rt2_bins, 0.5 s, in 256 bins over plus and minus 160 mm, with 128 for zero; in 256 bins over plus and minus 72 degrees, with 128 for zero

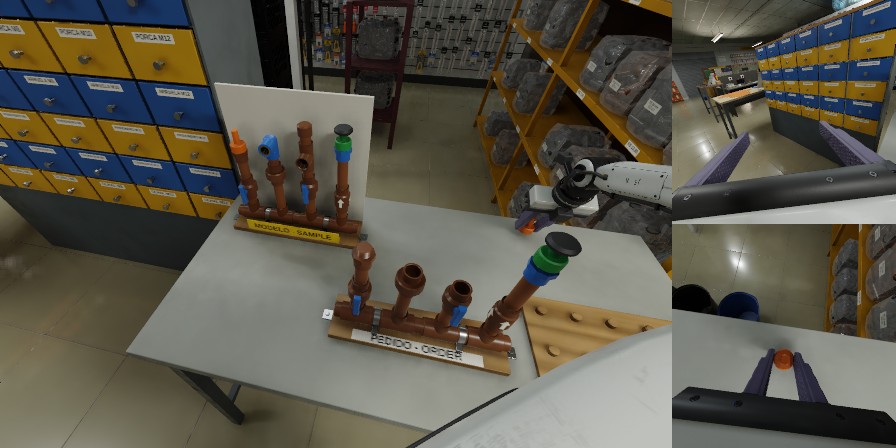R 443 -745 38, 30 -22 -93, -59 -81 0, 35. L 416 485 243, 96 20 -21, 21 -98 0, 128. Base. Head -24 45. Camera 144 -33 607, 65 -29 -71, -41 -91 0

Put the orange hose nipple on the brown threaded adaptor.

0 128 132 138 128 128 128 255 128 128 128 128 128 128 0 128 128 128 128 128
